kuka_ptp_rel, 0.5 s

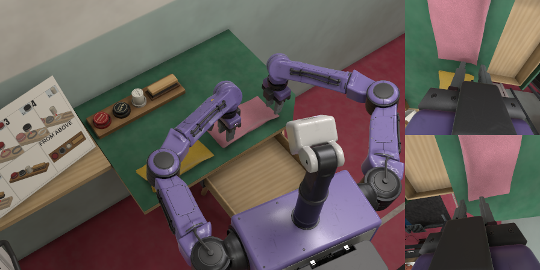R joints 98 41 76 82 -53 -98 -33, 580 -214 889, 0 0 -100, 98 22 0, 33. L joints 92 9 83 71 -54 -103 16, 543 -11 891, 0 0 -100, -98 -21 0, 33. Torso joints 701. Base. Camera -371 440 2368, 53 -21 -82, -40 -92 -2

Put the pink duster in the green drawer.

R: PTP_REL {A1 -4.24, A2 4.06, A3 0.43, A4 4.37, A5 -8.10, A6 7.11, A7 -2.27}
L: PTP_REL {A1 -3.02, A2 1.39, A3 -2.10, A4 4.89, A5 -8.37, A6 5.68, A7 1.70}
